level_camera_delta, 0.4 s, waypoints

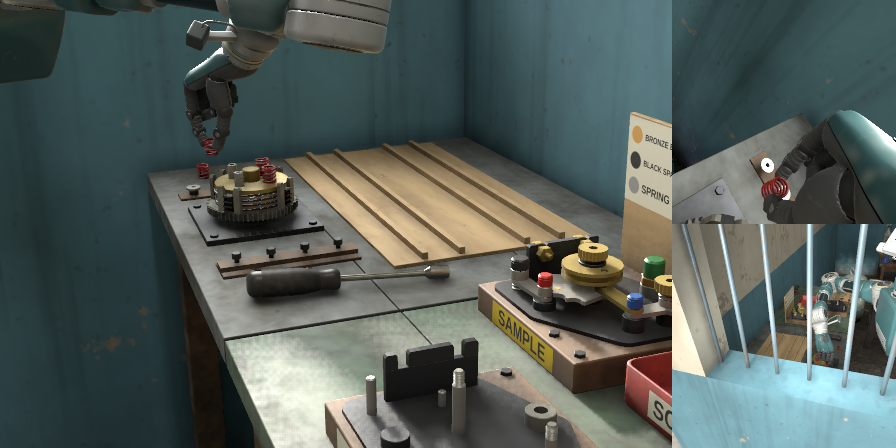R -185 314 1284, -5 100 6, -73 -7 68, 5, tips 15 33 124, 15 62 125, 7 45 62, -10 42 56, -22 41 51. Base. Camera 411, -1 33 94, 100 3 0

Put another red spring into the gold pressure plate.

R537495427499500500495t501508498i502492497m500500500r500500500l500500500 B500500500
